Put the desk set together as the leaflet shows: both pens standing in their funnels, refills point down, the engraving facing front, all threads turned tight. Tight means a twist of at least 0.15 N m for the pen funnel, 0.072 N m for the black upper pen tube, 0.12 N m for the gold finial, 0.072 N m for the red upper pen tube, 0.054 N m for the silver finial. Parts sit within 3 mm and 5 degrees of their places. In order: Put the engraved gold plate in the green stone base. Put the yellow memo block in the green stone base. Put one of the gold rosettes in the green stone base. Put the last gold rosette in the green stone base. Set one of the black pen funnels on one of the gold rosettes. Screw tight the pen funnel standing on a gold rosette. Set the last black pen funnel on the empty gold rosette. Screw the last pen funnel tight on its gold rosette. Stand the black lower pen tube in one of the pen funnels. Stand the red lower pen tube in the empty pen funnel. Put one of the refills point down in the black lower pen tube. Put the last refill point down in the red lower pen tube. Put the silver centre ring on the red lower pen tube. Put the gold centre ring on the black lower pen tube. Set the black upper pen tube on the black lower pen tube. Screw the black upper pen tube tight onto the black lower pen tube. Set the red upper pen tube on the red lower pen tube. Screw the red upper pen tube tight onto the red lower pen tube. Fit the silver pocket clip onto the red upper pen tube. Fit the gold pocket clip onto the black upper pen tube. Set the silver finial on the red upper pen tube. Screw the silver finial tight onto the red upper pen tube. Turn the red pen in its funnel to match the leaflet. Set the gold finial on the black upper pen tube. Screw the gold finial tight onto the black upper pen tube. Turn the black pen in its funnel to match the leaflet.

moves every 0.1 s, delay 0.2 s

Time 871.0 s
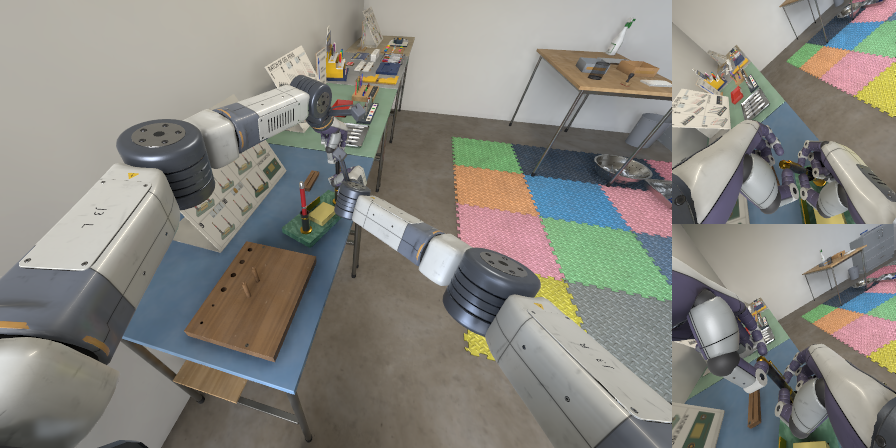C545 R500615418442543569577500564001t516536606i518558610m506545562r490543555l478542550e554585301 L501602418502600497463498407012t518472606i518434608m507456573r490460563l478461556e445551328 E512544

Lr500500502
Lt500498499i500502499r500499501l501501501
L500501501499499500500t500493497i501507497m500500498r500499499l501500499
Lt500497499i500503499m499500500r500499500l501500500
L501501500500499500500t500492497i501507497m500500498r500500498l500500498
L500500500t500501501i500500501m500500501r500500501l500500501
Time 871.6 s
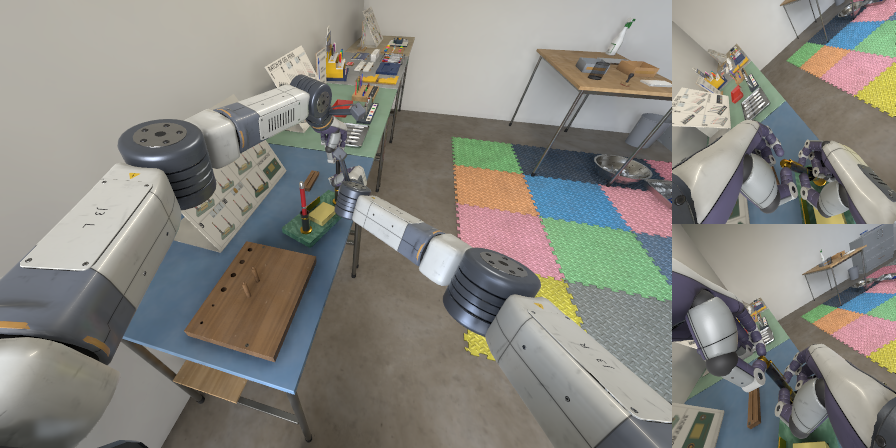C545 R501615418442543569577500564001t516536606i518558610m506546563r490543555l478542550e554585301 L501602418502600496463497407005t518468605i518439606m506457573r490460565l479461558e445552328 E512544

L500500501500499500500t500503502i500498502
L500500501500491501500r500500502
L500501500499477501500t499504502i499497501e508487499
L500500499499467502500t500501500m500500501
L500500500499462502500
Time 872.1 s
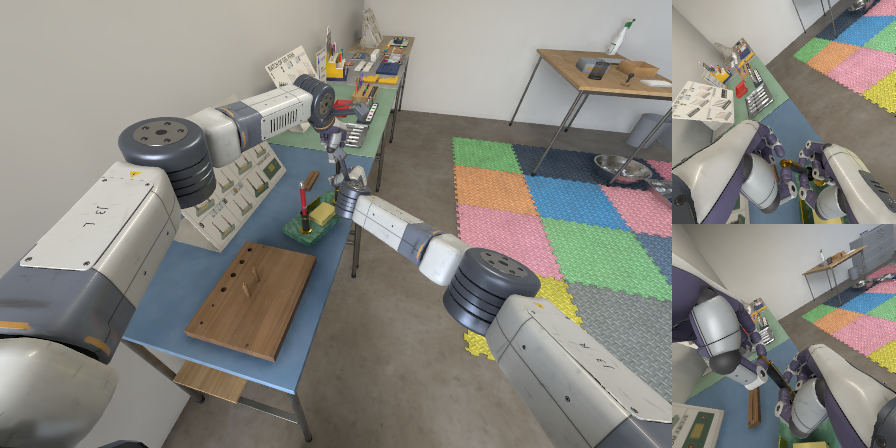C545 R501615418442544569577500564001t516536606i518558610m506546563r490543555l478542550e554585301 L501602418502600496479497402008t518470607i518437608m506457574r490460566l479461559e447549328 E512544

Rt505526481i507471473 L500501500499462502500
L500500500499462502500
L500500499500470501500
L501501499500485501500
hold
